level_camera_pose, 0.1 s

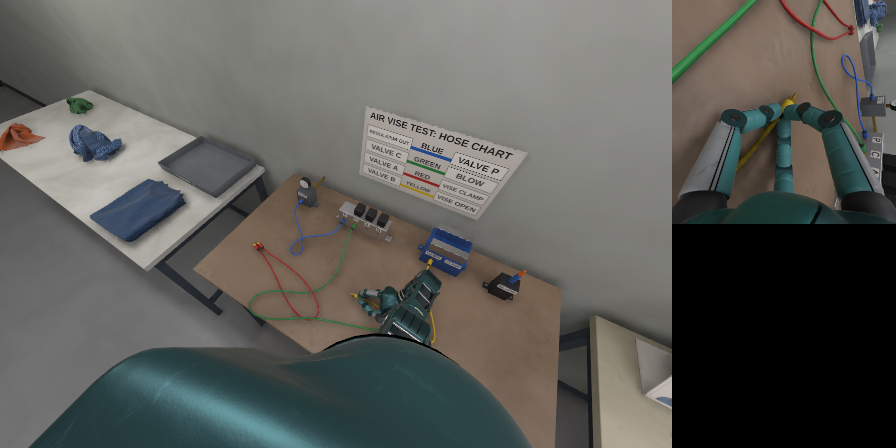R 94 847 308, -75 57 33, 9 -41 91, 6, tips 0 -12 152, 8 4 151, -11 6 152. Base. Camera 864, 0 80 60, 100 0 0
R524712327425557533509459591006t500500500i500500500m500500500 B500500500

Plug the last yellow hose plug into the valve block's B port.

R524709327425557533509459591021t500492500i509505502m494503500
